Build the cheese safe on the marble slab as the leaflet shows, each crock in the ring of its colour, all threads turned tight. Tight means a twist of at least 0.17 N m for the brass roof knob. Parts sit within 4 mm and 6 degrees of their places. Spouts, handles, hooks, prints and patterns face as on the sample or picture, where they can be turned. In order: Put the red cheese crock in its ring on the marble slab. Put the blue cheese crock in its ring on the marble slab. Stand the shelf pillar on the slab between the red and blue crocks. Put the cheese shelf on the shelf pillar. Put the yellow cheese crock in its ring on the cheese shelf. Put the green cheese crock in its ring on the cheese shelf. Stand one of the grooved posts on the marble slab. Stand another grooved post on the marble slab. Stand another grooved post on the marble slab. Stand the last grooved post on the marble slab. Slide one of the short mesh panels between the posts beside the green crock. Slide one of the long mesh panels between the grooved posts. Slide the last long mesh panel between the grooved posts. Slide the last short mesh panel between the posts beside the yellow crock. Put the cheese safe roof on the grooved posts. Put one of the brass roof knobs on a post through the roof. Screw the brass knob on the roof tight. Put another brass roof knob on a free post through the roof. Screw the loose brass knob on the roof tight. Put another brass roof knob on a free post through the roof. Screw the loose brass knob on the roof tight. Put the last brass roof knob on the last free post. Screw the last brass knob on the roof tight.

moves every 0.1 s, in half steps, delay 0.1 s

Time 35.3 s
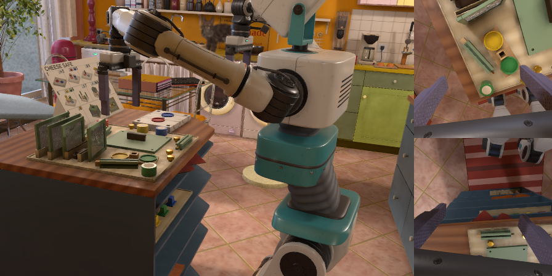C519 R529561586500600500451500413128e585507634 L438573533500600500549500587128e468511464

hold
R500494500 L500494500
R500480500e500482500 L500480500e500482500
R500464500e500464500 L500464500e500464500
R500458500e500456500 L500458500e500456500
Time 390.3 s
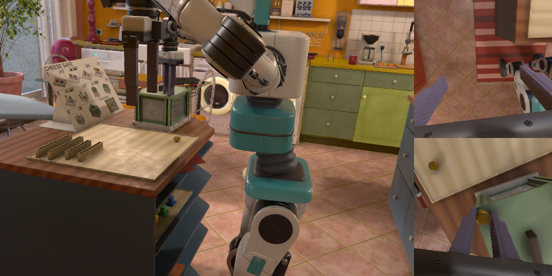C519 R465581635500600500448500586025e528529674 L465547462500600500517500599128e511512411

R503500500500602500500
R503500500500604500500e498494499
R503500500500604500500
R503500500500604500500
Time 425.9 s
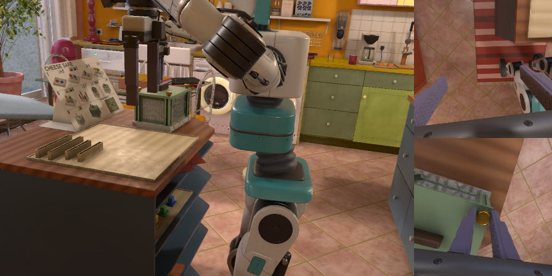C519 R449581691500600500539500592024e520528670 L465547462500600500517500599128e511512411

R500498500500606500500
R500498500500606500500
R498498499500608500500
R498498499500608500500
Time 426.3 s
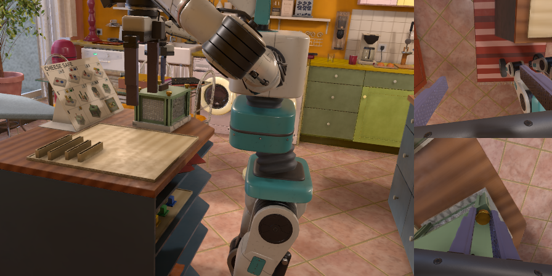C519 R449581691500600500590500543024e519528670 L465547462500600500517500599128e511512411

R500498500500606500500
R500498500500606500500
R500498500500606500500
R500498500500608500500e500496500
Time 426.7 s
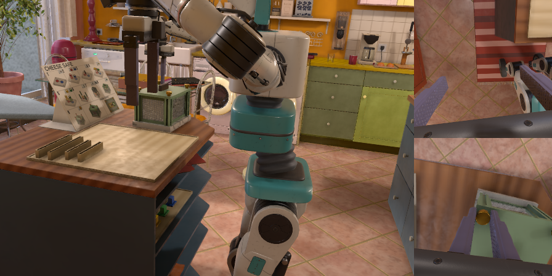C519 R449581691500600500589500454024e519529670 L465547462500600500517500599128e511512411

R500498500500608500500
R500498500500606500500
R500498500500602500510
R500498500500576500507
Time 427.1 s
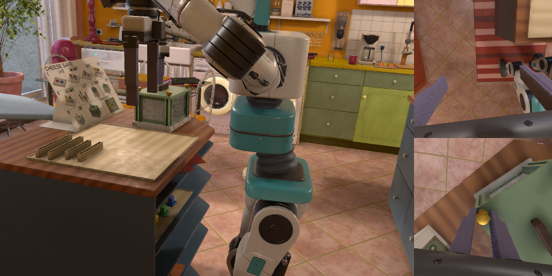C519 R449581691500600500537500407024e519529670 L465547462500600500517500599128e511512412

R500498500500544500500
R500498500500520500500
hold
hold
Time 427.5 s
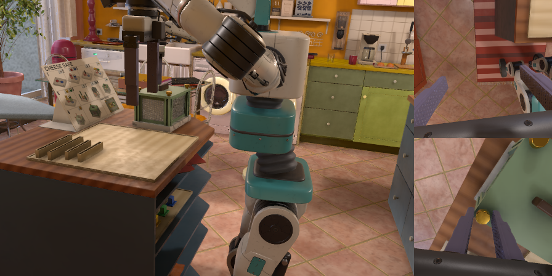C519 R449581691500600500508500400031e519529670 L465547462500600500517500599128e511512412

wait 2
R501502498500486500500
R501502498500468500500
R500500500501438498500
R500500500501408498500
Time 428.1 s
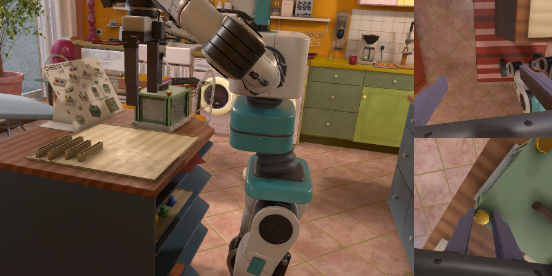C519 R449581691500600500526500403031e519529670 L465547462500600500517500599128e511512412

R500500500500396500500
R500500500500394500500
R500500500500394500500
R500500500500394500500
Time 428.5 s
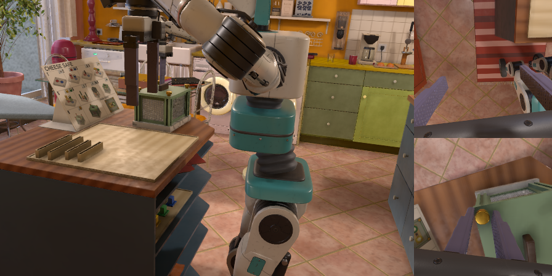C519 R449581691500600500587500450031e519529670 L465547462500600500517500599128e511512412

R500500500500394500500
R500500500500394500500
R500500500500394500500
R500500500500394500500e504492501
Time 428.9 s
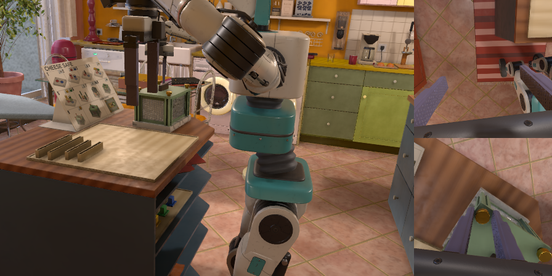C519 R449581691500600500596500529031e519529670 L465547462500600500517500599128e511512412

R500500500500394500500
R500500500500394500500
R500502500500394500500
R499500502500394500500
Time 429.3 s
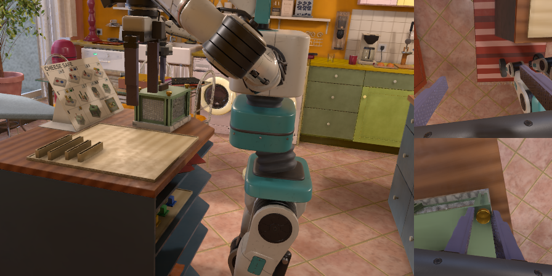C519 R449581691500600500544500590031e520528670 L465547462500600500517500599128e511511411

R500500500500394500500
R500498500500394500500
R500500500500394500500
R500500500500394500500
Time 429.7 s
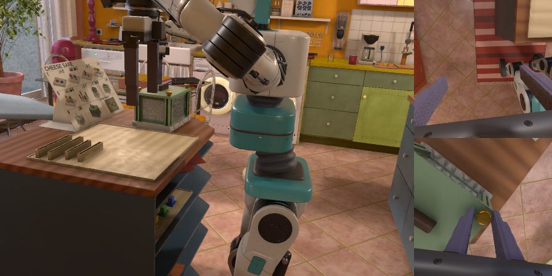C519 R449581691500600500465500594031e520528670 L465547462500600500517500599128e511511411

R500500500500394500500
R500500500500394500500
R500500500500394500500
R500500500500394500500
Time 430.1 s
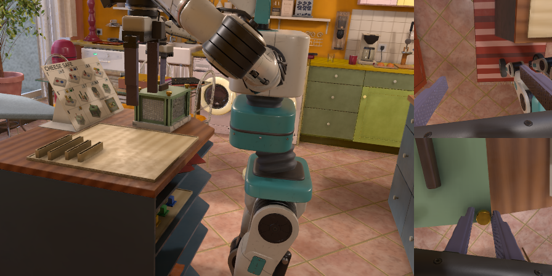C519 R449581691500600500408500539031e520528670 L465547462500600500517500599128e511511411

R500500500500394500500
R500500500500394500500
R500500500500396500500
R500500500501398498500
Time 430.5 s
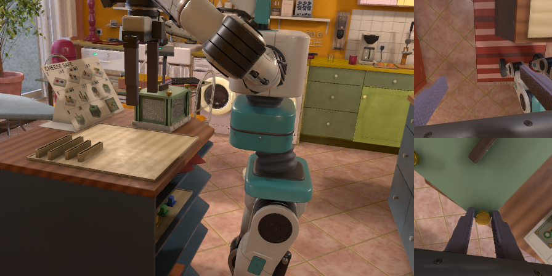C519 R449581691500600500409499460031e520528670 L465547462500600500517500599128e511511411

R500500500501412498500
R500498500500434500496
R500498500500484500500
R500500500500534500500
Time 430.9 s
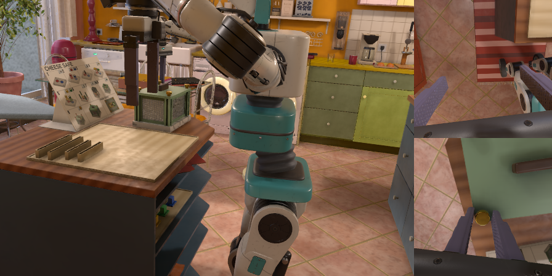C519 R449581691500600500445500417031e520527670 L465547462500600500517500599128e511511411

R500500500500572500496
R500500500500596500500
R500500500500606500496e503494500
R500500500500608500500
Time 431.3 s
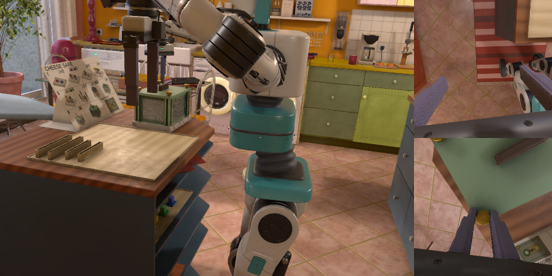C519 R449581691500600500408500462025e520527670 L465547462500600500517500599128e511511411

R500500500500606500496
R500500500500606500500
R502500501500608500500
R503500500500608500500
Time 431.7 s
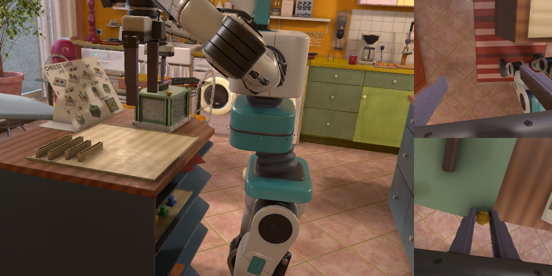C519 R449581691500600500405500532024e520527670 L465547462500600500517500599128e511512411

R501500498500606500500
R500500500498606499500
R500500500498608499500
R501500498500608500500
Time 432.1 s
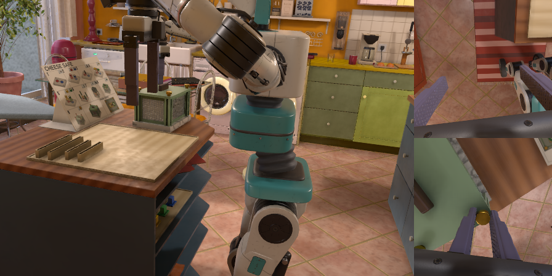C519 R449581691500600500459500591024e520528670 L465547462500600500517500599128e511512411

R501500498500606500500
R501500498499606502500
R501500498499608502500
R501500498498608499500
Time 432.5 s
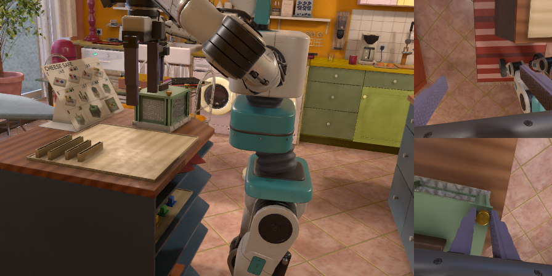C519 R449581691500600501548500588024e520528670 L465547462500600500517500599128e511512411

R501500498498606499500
R500500497500606500500
R500500497500606500500e500496500
R498500499500606500500
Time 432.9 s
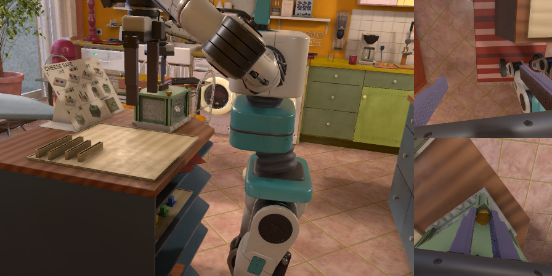C519 R449581691500600500597500524024e520528670 L465547462500600500517500599128e511512411

R498500499500608500500
R498500499500608500500
R500500500500606500500
R500500500500606500500
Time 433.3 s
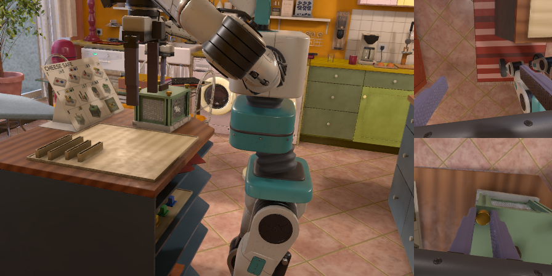C519 R449581691500600500584500446024e519529670 L465547462500600500517500599128e511512411

R500500500500608500500
R500500500500602500510
R500500500500574500507
R500500500500544500500
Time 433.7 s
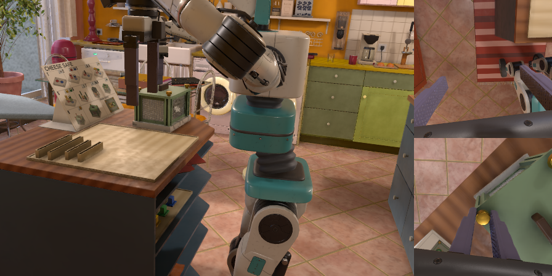C519 R449581691500600500522500403024e519529670 L465547462500600500517500599128e511512411

R500500500500520500500
hold
hold
R500500500500500500500
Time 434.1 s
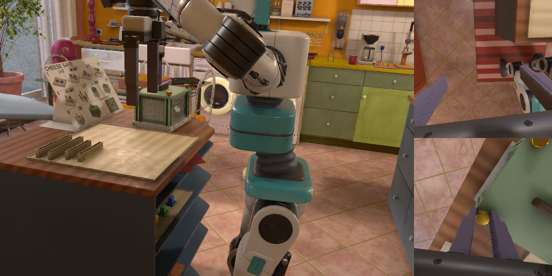C519 R449581691500600500509500400024e519529670 L465547462500600500517500599128e511512411

hold
hold
hold
R500498500500486500500
R500498500500468500500
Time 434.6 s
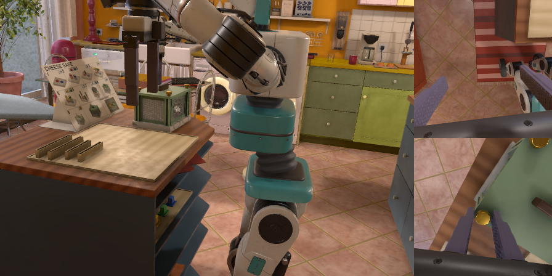C519 R449581691500600500510500401031e519529670 L465547462500600500517500599128e511512411

R500500500500438500500
R500500500500410500500
R500500500500396500500
R502500501500394500500
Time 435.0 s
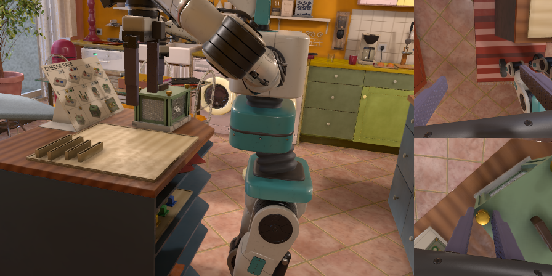C519 R449581691500600500560500420031e519529670 L465547462500600500517500599128e511512411

R502500501500394500500
R500500500500394500500
R500500500500394500500e497492500
R500500500500394500500
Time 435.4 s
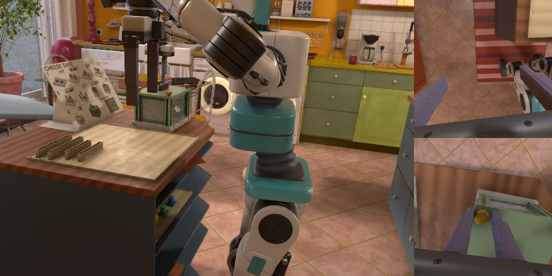C519 R449581691500600500599500489031e519528670 L465547462500600500517500599128e511511411

R500500500500394500500
R500500500500394500500
R498500499500394500500
R498500499500394500500
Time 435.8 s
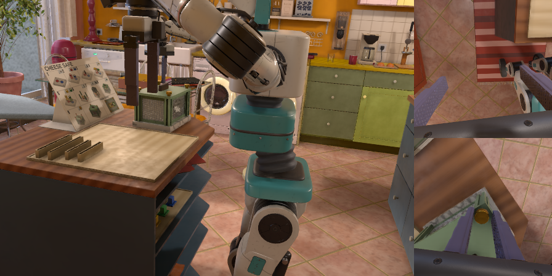C519 R449581691500600500576500565031e519528670 L465547462500600500517500599128e511511411

R500500500500394500500
R499500502500394500500
R499500502499394502500
R500500500499394502500
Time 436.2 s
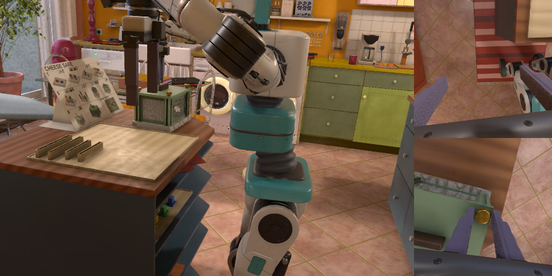C519 R449581691500600500505500600031e519528670 L465547462500600500517500599128e511511411

R500500500500394500500
R500500500500394500500
R500500500500394500500
R502500501502394501500
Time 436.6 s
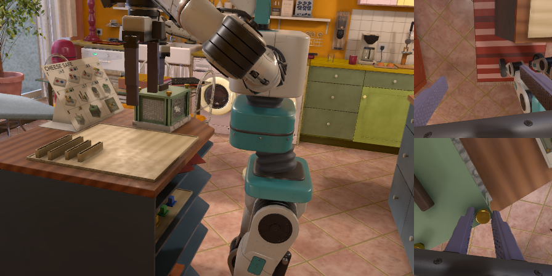C519 R449581691500600500431500572031e519528670 L465547462500600500517500599128e511511411

R500500500502394501500
R500500500500394500500
R500500500501394498500
R500500500501394498500
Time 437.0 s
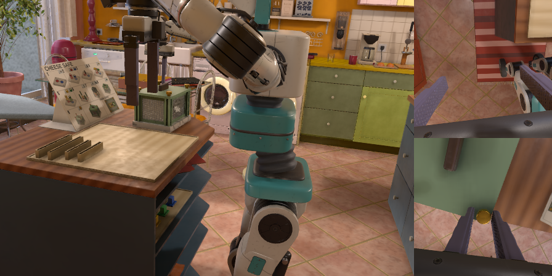C519 R449581691500600500400500499031e520528670 L465547462500600500517500599128e511511411

R500500500500394500500
R500500500500398500500
R500500500500412500500
R500500500500436500496e497492500
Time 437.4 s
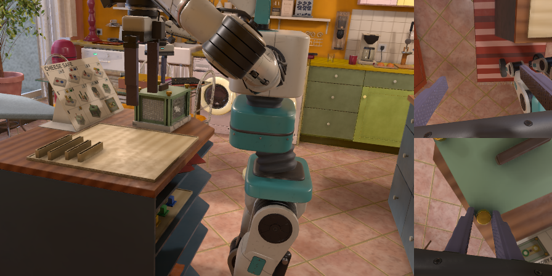C519 R449581691500600500424500435031e520528670 L465547462500600500517500599128e511511411

R500500500500484500500
R501500498500532500500
R500500500500570500500
R502500501500594500496
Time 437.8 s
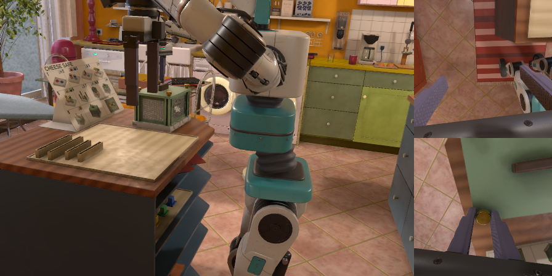C519 R449581691500600500430500429027e520527670 L465547462500600500517500599128e511511411

R500500500500602500500
R500500500498604499496
R500500500498604499500
R501500498500602500496
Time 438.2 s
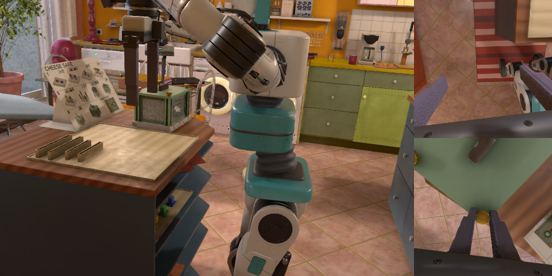C519 R449581691500600500400500499024e519527670 L465547462500600500517500599128e511511411

R501500498500602500500
R502500501500604500500
R502500501498604499500
R501500498498602499500
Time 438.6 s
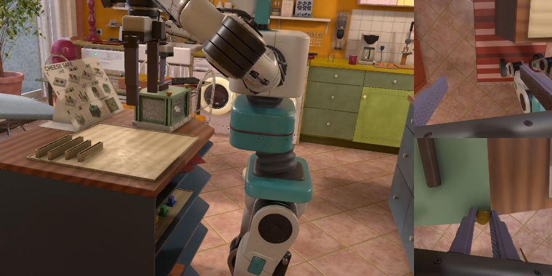C519 R449581691500600500422499563024e520528670 L465547462500600500517500599128e511511411

R501500498500602500500
R501500498500604500500
R500500500498604499500e500492497
R500500500498602499500
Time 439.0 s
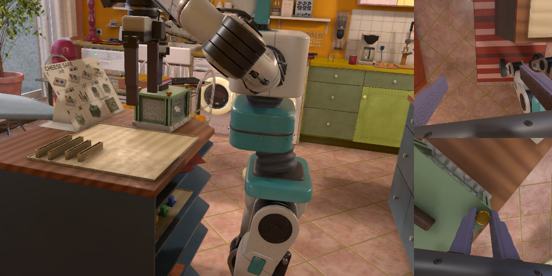C519 R449581691500600500490500600024e520528670 L465547462500600500517500599128e511511411

R501500498500602500500
R501500498500604500500
R501500498500604500500
R501500498500604500500
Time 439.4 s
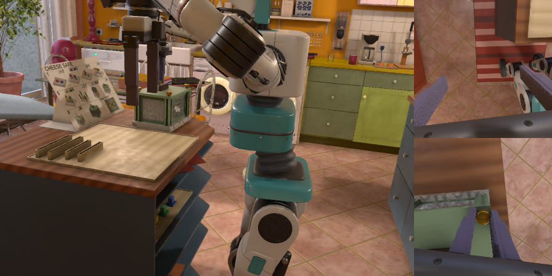C519 R449581691500600500571500570024e520528670 L465547462500600500517500599128e511511411

R501500498500604500500
R500500497500604500500
R500500497499604502500
R500500500499604502500
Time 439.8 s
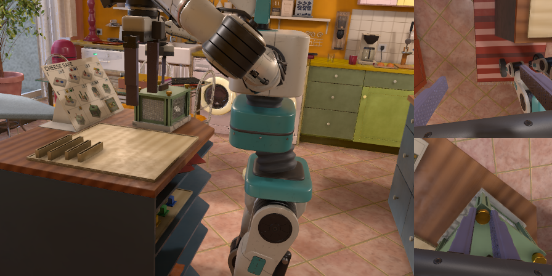C519 R449581691500600500600500499025e520528670 L465547462500600500517500599128e511511411

R500500500500604500500
R502500501500602500500
R502500501500590500500
R503500503498572499500
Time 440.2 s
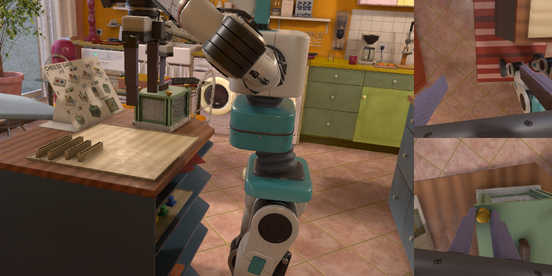C519 R449581691499600500578501437025e520529670 L465547462500600500517500599128e511511411

R502500501498542499500
hold
hold
R501500498501510498490
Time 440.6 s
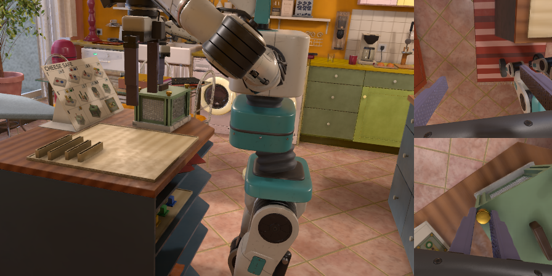C519 R449581691499600500552500415024e520529670 L465547462500600500517500599128e511511411

R501500498501520498500
R503500500500534500500
R501500498498542499500
R501500498498530499500
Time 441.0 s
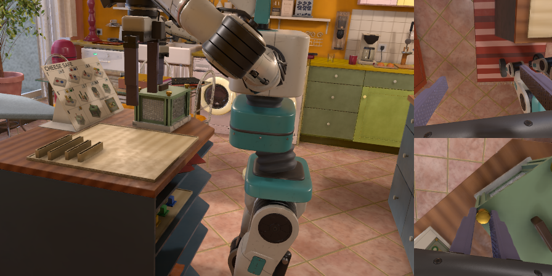C519 R449581691500600500536501407024e519529670 L465547462500600500517500599128e511511411

hold
hold
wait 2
R503500500500504500513
hold
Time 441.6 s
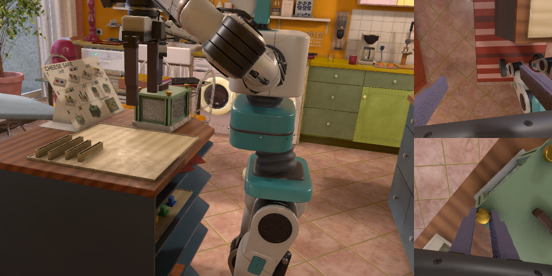C519 R449581691500600500529500404024e519529670 L465547462500600500517500599128e511511411

hold
hold
hold
hold
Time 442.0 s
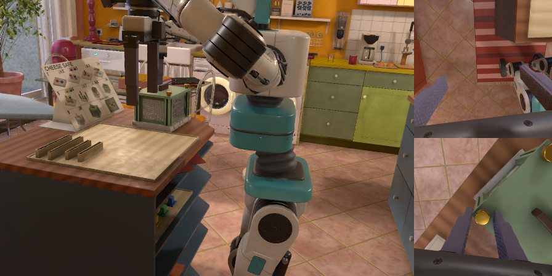C519 R449581691500600500527500404037e519529670 L465547462500600500517500599128e511511411

R498488499
R497474497499498502500
R493454489496496505500
R489438478495494509540
